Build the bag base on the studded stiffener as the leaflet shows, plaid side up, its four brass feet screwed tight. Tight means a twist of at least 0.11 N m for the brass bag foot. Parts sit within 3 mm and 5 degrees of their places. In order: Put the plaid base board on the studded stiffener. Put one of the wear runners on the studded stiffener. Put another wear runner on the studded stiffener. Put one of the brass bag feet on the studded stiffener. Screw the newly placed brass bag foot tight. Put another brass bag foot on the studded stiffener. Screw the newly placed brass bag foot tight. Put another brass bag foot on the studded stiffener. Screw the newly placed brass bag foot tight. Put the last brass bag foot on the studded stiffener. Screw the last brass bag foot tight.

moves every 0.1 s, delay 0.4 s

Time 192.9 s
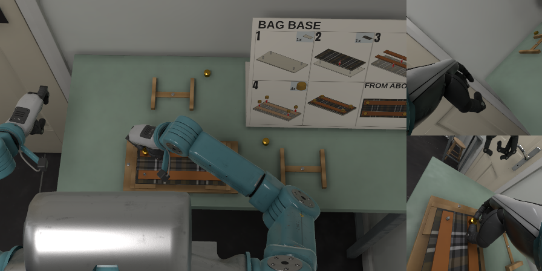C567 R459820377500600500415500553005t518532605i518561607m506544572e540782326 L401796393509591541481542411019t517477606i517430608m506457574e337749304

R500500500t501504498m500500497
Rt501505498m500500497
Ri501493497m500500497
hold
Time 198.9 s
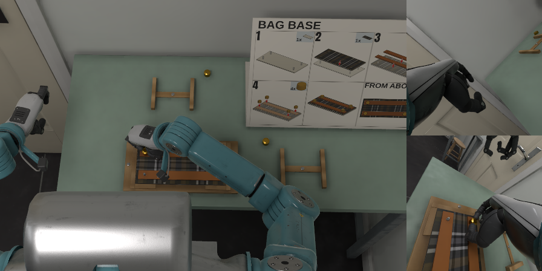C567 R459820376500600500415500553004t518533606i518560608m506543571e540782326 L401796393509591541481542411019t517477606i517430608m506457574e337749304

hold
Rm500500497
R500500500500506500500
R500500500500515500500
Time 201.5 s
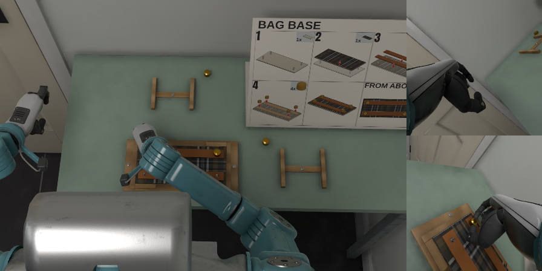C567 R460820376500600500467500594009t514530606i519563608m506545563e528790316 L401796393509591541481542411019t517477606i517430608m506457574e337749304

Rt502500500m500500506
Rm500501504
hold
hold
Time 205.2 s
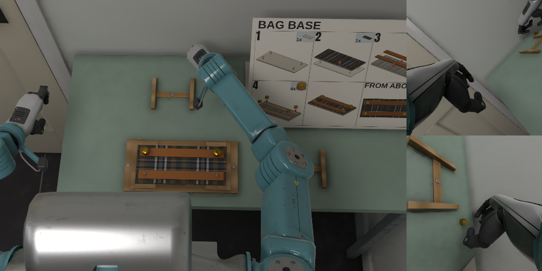C567 R498819435532591525438500579018t516523607i517570608m506543574e535763343 L401796393509591541481542411019t517477606i517430608m506457574e337749304

R500503500
hold
hold
hold
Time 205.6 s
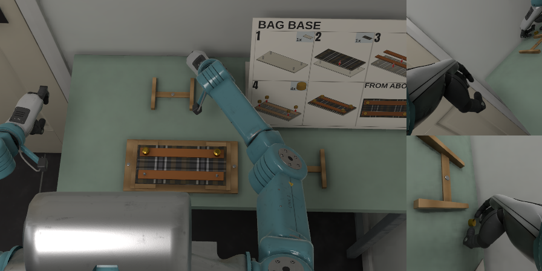C567 R498825434532591525438500579018t516523607i517570608m506543574e532765342 L401796393509591541481542411019t517477606i517430608m506457574e337749304

Rt501505500i501495500
hold
Ri501495500
Rt500502500i500495500
Rt500502500i500495500
Rt500502500i500495500
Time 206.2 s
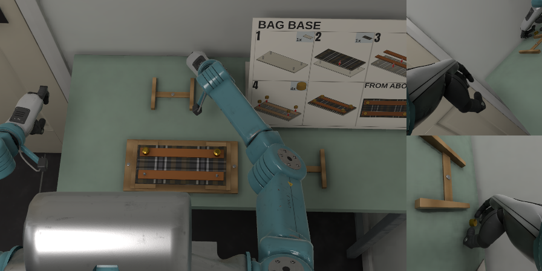C567 R498826434532591525438500579017t517524607i517569608m506543574e531765342 L401796393509591541481542411019t517477606i517430608m506457574e337749304

Rt501503500i501495500
Rt501504500i501495500
Rt500501499i500498499
Rt500503498i501497497m500500498
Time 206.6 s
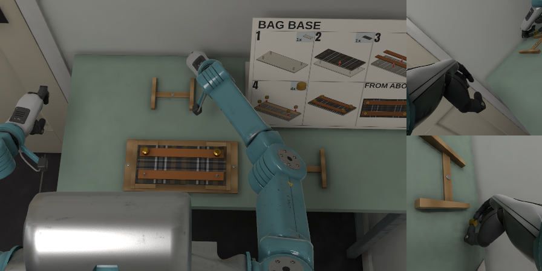C567 R498825434532591525438500579009t517529607i518562608m506543574e531765342 L401796393509591541481542411019t517477606i517430608m506457574e337749304

Rt500505497i501494496m500500497
Rt500503498i501496498m500500497
Rt500500499i500498499m500500497
Rm500500497
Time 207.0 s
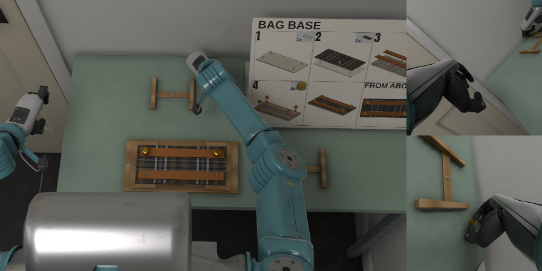C567 R498825434532591525438500579006t518530607i518559609m506543574e531765342 L401796393509591541481542411019t517477606i517430608m506457574e337749304

R500494500m500500497
R500482500m500500497
R498470497500499500500
R495463491501498500500
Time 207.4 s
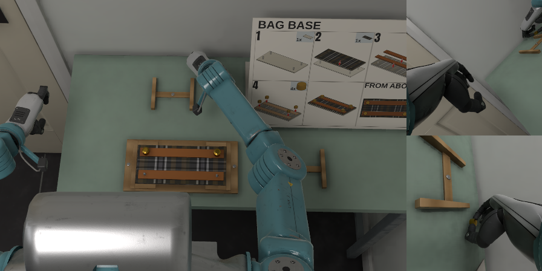C567 R498825434532591525438500579005t518532606i518560608m506544570e531765342 L401796393509591541481542411019t517477606i517430608m506457574e337749304

R489467479503496501500m500501499
R482478464506494502500t500502499i501497498m500501499e530512485
R478488453508492502500i501496498m500501498
R476492449508492502500t500503499i501495498
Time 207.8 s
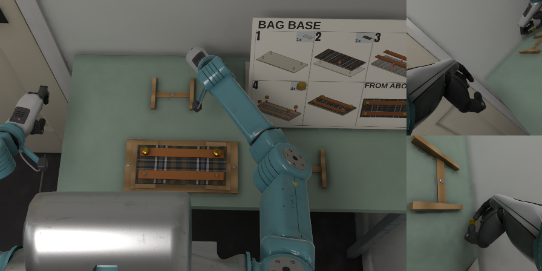C567 R498819434532591526438500578006t518531606i518560608m506544567e535764342 L401796393509591541481542411019t517477606i517430608m506457574e337749304

R474494449508492502500m500500498
R474496450508491503500t500504498i501494497
R474500450505491502500
R474503451499491499500
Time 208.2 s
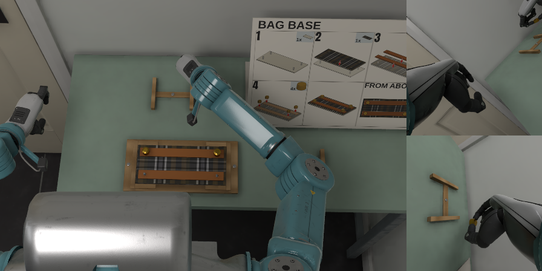C567 R491808421527589536431492572006t518531606i518560608m506545565e547768336 L401796393509591541481542411019t517477606i517430608m506457574e337749304

R474505453494491496500e495505497
R474508453492491496500e491504499
R475510454492492496500e488507498
R476512455492492496500t499501499i501494497m500501499e486508497
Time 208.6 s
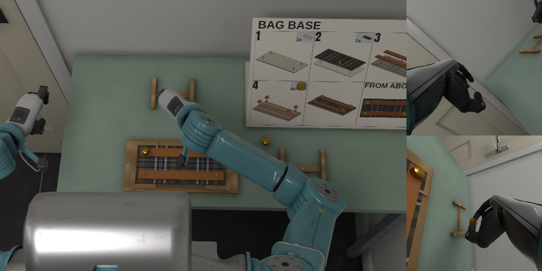C567 R479806400519585548423482562005t518532606i518560608m506545563e552776326 L401796393509591541481542411019t517477606i517430608m506457574e337749304

R479510463493493496500t499499500i500496498
R485507473495495497500i500497498m500500501
R490505482496497499500m500499502
R494503489497498499500
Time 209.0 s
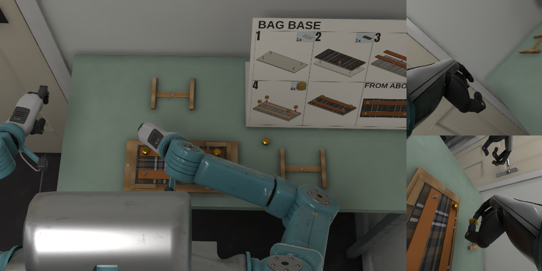C567 R468809379518589543415492552005t518532606i518560608m506545563e548779325 L401796393509591541481542411019t517477606i517430608m506457574e337749304

R496502494m500499502
R498501497
R500501498
hold
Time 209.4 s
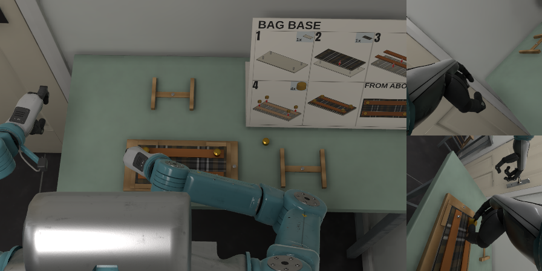C567 R461812366518591537411499546006t518531607i518560608m506545564e544782324 L401796393509591541481542411019t517477606i517430608m506457574e337749304

hold
R500500500
hold
hold
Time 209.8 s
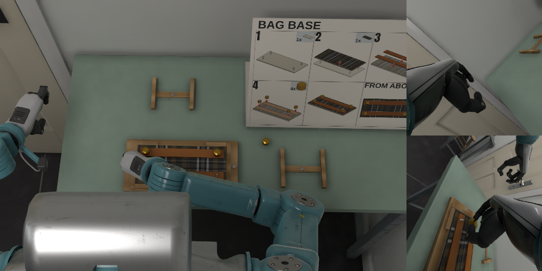C567 R460813364518591536411500545006t518531607i518560607m506544566e543782324 L401796393509591541481542411019t517477606i517430608m506457574e337749304

R499501499
R499503498
R498504498
R498504498
R498504498
R499505497
R499505497500499500500
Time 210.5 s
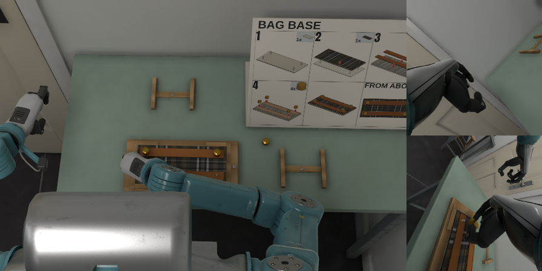C567 R460814364518591536411500545006t518531607i518560607m506544566e543783323 L401796393509591541481542411019t517477606i517430608m506457574e337749304

R498505498
R499505499
R499505499
R500505499
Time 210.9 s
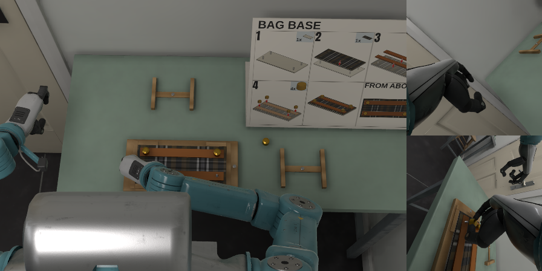C567 R459816363518591536411500545006t518531607i518560607m506544566e542783322 L401796393509591541481542411019t517477606i517430608m506457574e337749304

R500505500
R500504500
R500503500
Rt500502499i500496500
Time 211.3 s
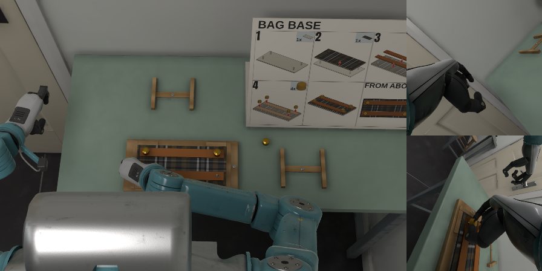C567 R459818362518591536410500544006t518531607i518560607m506544566e542784321 L401796393509591541481542411019t517477606i517430608m506457574e337749304

hold
Ri501496499
Rt500501499i500498499
Rt500499500i500500499
Ri500501499
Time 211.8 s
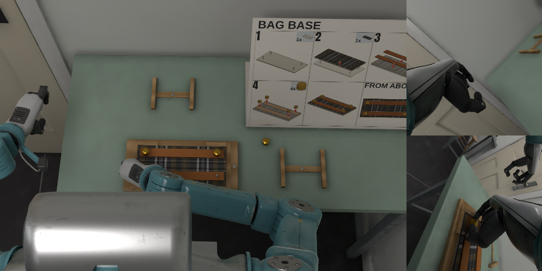C567 R459819362518591536410500544005t517531606i518559608m506544566e542784321 L401796393509591541481542411019t517477606i517430608m506457574e337749304

Rt500498500i500502499
Rt500497501i500503500
Rt500496501i500503500
Rt500498499i500504500m500500502
Rt500500499i499503500m500500505
Rm500500506
Rm500500505
R500500500497500502500m500500504
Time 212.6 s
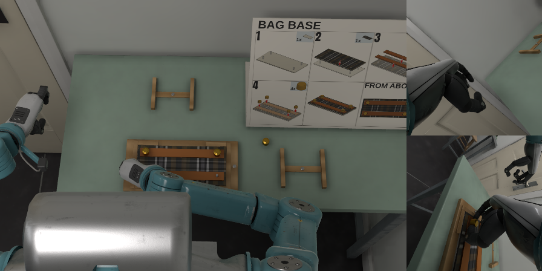C567 R459819362518591536410500545010t517528607i518563607m506544566e542784321 L401796393509591541481542411019t517477606i517430608m506457574e337749304

R501499501493500504500
R501500501489500505500
R501500501487500506500
R501500501486500507500
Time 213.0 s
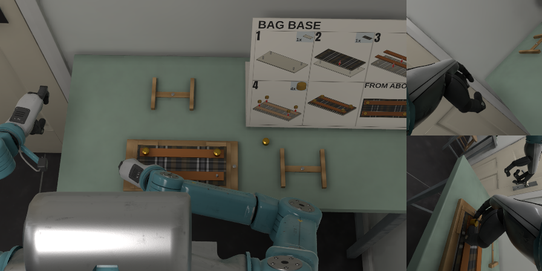C567 R459819362518591536410500545012t517527606i517566607m506544572e542784321 L401796393509591541481542411019t517477606i517430608m506457574e337749304

R500500501486500507500
R500500501487500507500
R501500501488500506500
R501500501491501504500
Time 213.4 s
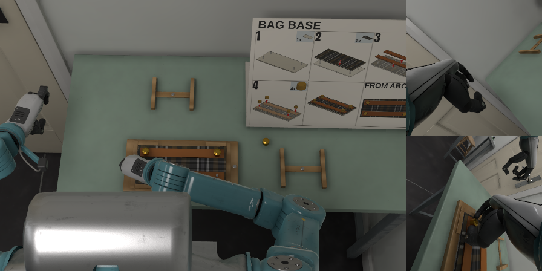C567 R459820362512597523410500545012t517528606i517566607m506544574e544783322 L401796393509591541481542411019t517477606i517430608m506457574e337749304

R500500501
hold
hold
Rt500505500i500495500
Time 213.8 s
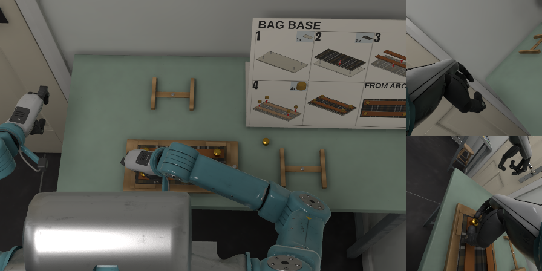C567 R458820362502600503410500545012t517528606i517566607m506544574e546782323 L401796393509591541481542411019t517477606i517430608m506457574e337749304

hold
hold
Rt500498500i501495500
Ri500499500
Rt500501499i500498499m500500499
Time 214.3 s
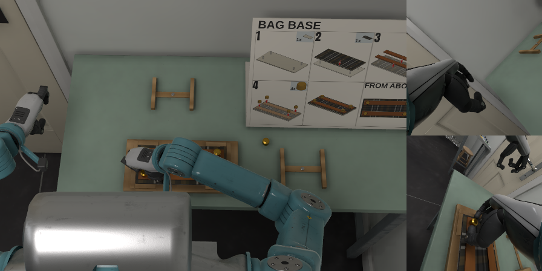C567 R458820362500600500411500545011t517528606i517565608m506544574e546781323 L401796393509591541481542411019t517477606i517430608m506457574e337749304

Rt501504498i501496498m500500497
Rt501506497i501495497
Rm500500497
Rt500506498i501493497m500500497
Rm500500497
